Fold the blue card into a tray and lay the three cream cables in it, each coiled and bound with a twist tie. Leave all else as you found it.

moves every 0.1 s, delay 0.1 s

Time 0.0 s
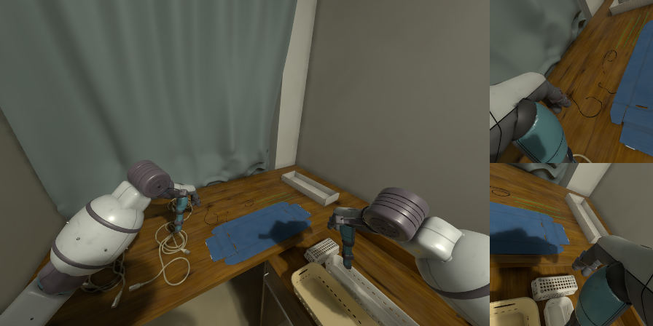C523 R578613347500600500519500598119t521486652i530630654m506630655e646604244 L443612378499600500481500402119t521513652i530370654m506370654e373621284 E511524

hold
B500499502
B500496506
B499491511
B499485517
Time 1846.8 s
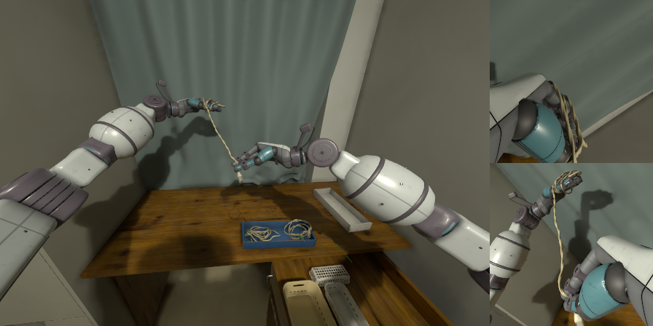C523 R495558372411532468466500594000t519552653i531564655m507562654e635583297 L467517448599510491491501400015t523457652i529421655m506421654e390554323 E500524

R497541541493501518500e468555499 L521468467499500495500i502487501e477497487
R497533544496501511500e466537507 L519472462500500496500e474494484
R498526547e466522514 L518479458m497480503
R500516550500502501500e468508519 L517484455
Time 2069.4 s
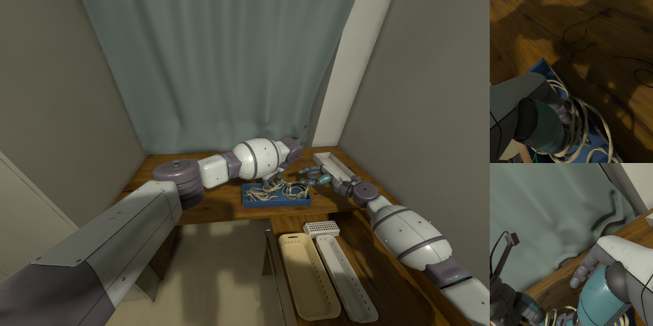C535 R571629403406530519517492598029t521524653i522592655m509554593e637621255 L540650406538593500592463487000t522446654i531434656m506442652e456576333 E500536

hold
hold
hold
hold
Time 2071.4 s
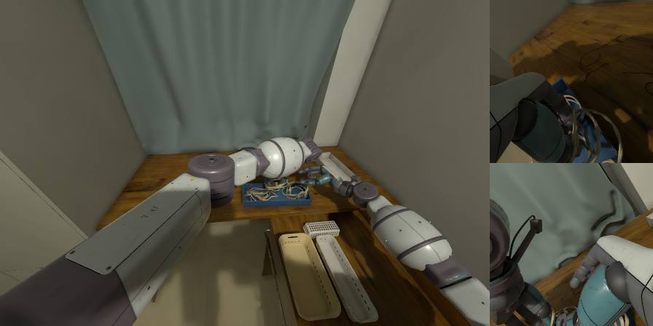C535 R571629403406530519517492598029t521524653i522592655m509554593e637621255 L539645405504600500599496488011t522458652i530427653m506427653e478570331 E500536

L501492500t499515502i501488502m499487503e499492502
L500491500t499515502i501488502m499487503
L500492499t499516502i500487503m499486504
L500491500t499517502i500487503m499485504
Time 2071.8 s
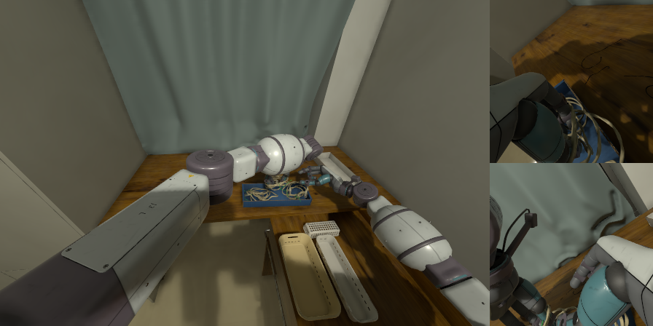C535 R571629403406530519517492598029t521524653i522592655m509554593e637621255 L539642405504600500599496488013t522459652i530425653m506425653e478568331 E500536

Lt499518502i500486503
L500498500t499519503m500485504
Li501486503m500484504
Lt499520502
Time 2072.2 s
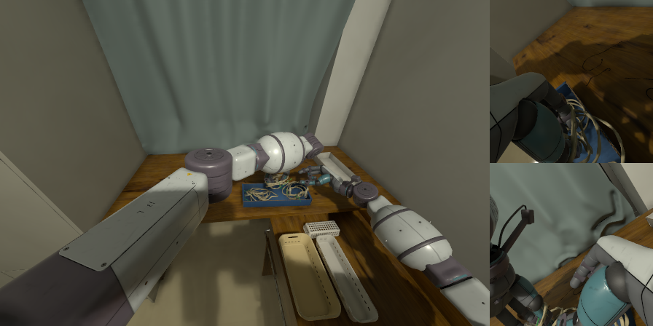C535 R571629403406530519517492598029t521524653i522592655m509554593e637621255 L539640405504600500599496488016t521460653i530423654m506424653e477567332 E500536

Lt499520501m499484503
Ri500499500 Lt500513501i500492501m499488503
R496501496500502500500t500504500i500495500 L500503500500497498500t500503501i500502500m499499501
R491502491500504500500t500507500i501492500 L499507501499492495500t500499500i500503499m500498501
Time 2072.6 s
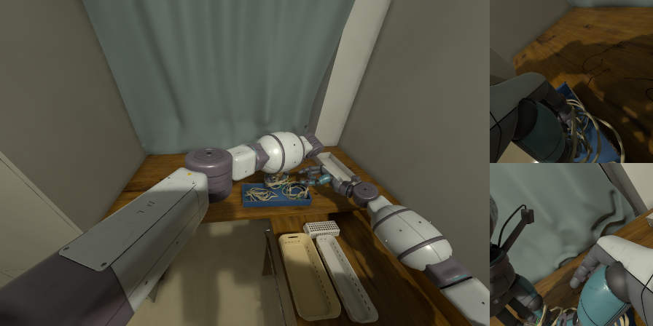C535 R571629403407530519518492598029t521524653i522592655m509554592e637621255 L539640405504600500599496488016t522459652i530422655m506423654e477566332 E500536

R488504487500505500500t500510500i501489500 L498510501498489492500t501494499i500505499m499500500
R487502487500506500500t500511500i501489500 L498510501498488491500t501488496i500508497m500502499
R486503487500506500500t500510500i501494500 L498510501498488492500t501490497i500507498
R487503487500506500500t500503500i501494500 L498510502498488492500
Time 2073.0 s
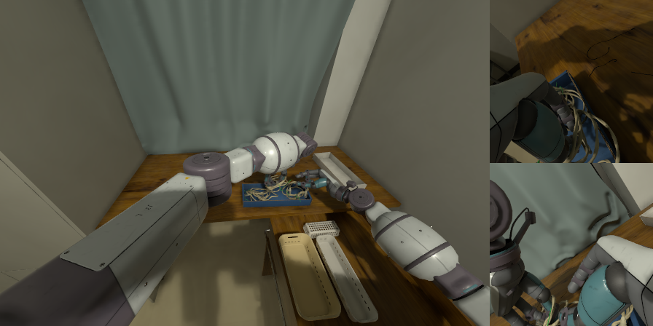C535 R566630399408530526524492597014t521533653i523581655m509554592e641619250 L539643405513599499599487502006t523452651i530427653m506425653e476570331 E500536

R489503488500505500500t500503500 L498510501499490493500e492504501
R491502490500504500500t500500499i500498500e516478500 L498508501499492494500i500502500m500501500e491501502
R490501491500503500500t501505499i501495499m500500499e503497495 L499506501499493494500t499511504i500495502m500499502e493499502
R492501493500503500500t500501500i500499500m500500501e494512491 L499505500499494495500t499508503m500498502e495499501
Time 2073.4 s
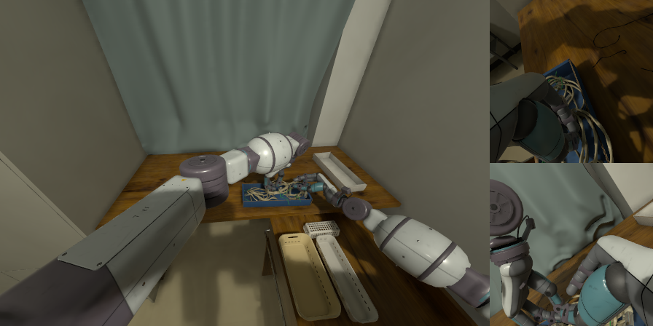C535 R561631394411530533532491594006t522538653i524576655m509554592e648609248 L539647406525597500595476518000t523448650i530431653m506426653e474571331 E500536

Rt500501500i500497499m499500500e495510494 Lt499510503m500499502e497499501
R500500499t500505499i501494498m500500498
Rt500501500i500502500m500501500 Lm500501500
Rm500500501 L500501501t500501500
